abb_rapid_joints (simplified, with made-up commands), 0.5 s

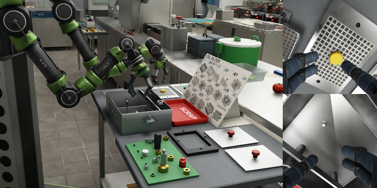R joints -32 24 110 -24 -102 -149, 534 17 150, -3 3 -100, -98 17 4, 37, tips 0 -28 145, 12 27 147, -12 27 147. L joints 25 21 99 -18 -84 -155, 562 484 72, 0 0 -100, 59 81 0, 36, tips 0 27 145, 12 -26 147, -12 -26 147. Torso joints 604. Base. Camera 831 -1370 650, -19 92 -33, 98 21 2
T_ROB_R: MoveAbsJ [-31.9,23.6,110.2,-23.8,-101.8,-149.4], v10, fine, tool0;
T_ROB_R: g_MoveTo 37.4;
T_ROB_R: Set_thumb [0.0,-27.8,145.2];
T_ROB_R: Set_index [11.5,26.8,147.0];
T_ROB_R: Set_middle [-11.5,26.5,146.7];
T_ROB_L: MoveAbsJ [25.1,20.7,99.4,-18.1,-84.0,-155.1], v10, fine, tool0;
T_ROB_L: g_MoveTo 36.4;
T_ROB_L: Set_thumb [0.0,27.1,145.4];
T_ROB_L: Set_index [11.5,-26.4,146.5];
T_ROB_L: Set_middle [-11.5,-26.4,146.5];
Set_torso [603.9];
Set_base [0.0,0.0,0.0];

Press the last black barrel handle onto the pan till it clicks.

T_ROB_R: MoveAbsJ [-14.0,24.6,104.4,-21.2,-94.6,-153.1], v300, fine, tool0;
T_ROB_R: g_MoveTo 36.8;
T_ROB_R: Set_thumb [0.0,-27.9,145.2];
T_ROB_R: Set_index [11.5,26.7,147.0];
T_ROB_R: Set_middle [-11.5,26.6,146.7];
T_ROB_L: MoveAbsJ [25.1,20.6,99.4,-18.1,-83.9,-155.1], v10, fine, tool0;
T_ROB_L: g_MoveTo 36.8;
T_ROB_L: Set_thumb [0.0,27.4,145.4];
T_ROB_L: Set_index [11.5,-26.8,146.9];
T_ROB_L: Set_middle [-11.5,-26.8,146.9];
Set_base [0.0,0.1,0.0];
